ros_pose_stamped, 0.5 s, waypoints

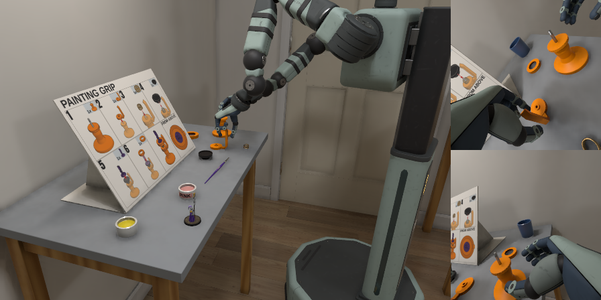R 526 141 876, -25 87 -42, 96 27 -1, 48, tips 13 9 105, 18 70 106, 3 70 105, -10 70 102. L 417 304 856, -1 -1 -100, -94 -33 1, 17, tips 12 -19 104, 13 -60 105, 5 -37 62, -9 -34 55. Base. Camera -223 1158 1258, 55 -73 -40, -80 -60 0
right_pose: {position: {x: 0.5262, y: 0.1408, z: 0.8761}, orientation: {x: -0.511, y: -0.672, z: -0.320, w: 0.430}}
right_gripper: {position: 0.0478}
right_thumb: {thumb_x: 0.0125, thumb_y: 0.0093, thumb_z: 0.1046}
right_index: {index_x: 0.0176, index_y: 0.0697, index_z: 0.1055}
right_middle: {middle_x: 0.0034, middle_y: 0.0697, middle_z: 0.1053}
right_ring: {ring_x: -0.0104, ring_y: 0.0701, ring_z: 0.1022}
left_pose: {position: {x: 0.4172, y: 0.3039, z: 0.8555}, orientation: {x: 0.816, y: -0.577, z: -0.003, w: 0.007}}
left_gripper: {position: 0.0171}
left_thumb: {thumb_x: 0.0123, thumb_y: -0.0186, thumb_z: 0.1044}
left_index: {index_x: 0.0128, index_y: -0.0597, index_z: 0.1052}
left_middle: {middle_x: 0.0051, middle_y: -0.0369, middle_z: 0.0622}
left_ring: {ring_x: -0.0086, ring_y: -0.0336, ring_z: 0.0552}
base: {forward: 0.0000, left: 0.0000, turn_left: 0.000}

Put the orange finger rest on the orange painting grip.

right_pose: {position: {x: 0.5263, y: 0.1407, z: 0.8761}, orientation: {x: -0.511, y: -0.672, z: -0.321, w: 0.431}}
right_gripper: {position: 0.0481}
right_thumb: {thumb_x: 0.0127, thumb_y: 0.0094, thumb_z: 0.1046}
right_index: {index_x: 0.0176, index_y: 0.0701, index_z: 0.1055}
right_middle: {middle_x: 0.0034, middle_y: 0.0695, middle_z: 0.1053}
right_ring: {ring_x: -0.0104, ring_y: 0.0705, ring_z: 0.1022}
left_pose: {position: {x: 0.4176, y: 0.3041, z: 0.8527}, orientation: {x: 0.816, y: -0.577, z: -0.003, w: 0.006}}
left_gripper: {position: 0.0148}
left_thumb: {thumb_x: 0.0123, thumb_y: -0.0216, thumb_z: 0.1044}
left_index: {index_x: 0.0128, index_y: -0.0567, index_z: 0.1052}
left_middle: {middle_x: 0.0050, middle_y: -0.0370, middle_z: 0.0622}
left_ring: {ring_x: -0.0086, ring_y: -0.0335, ring_z: 0.0552}
base: {forward: 0.0000, left: -0.0001, turn_left: 0.000}
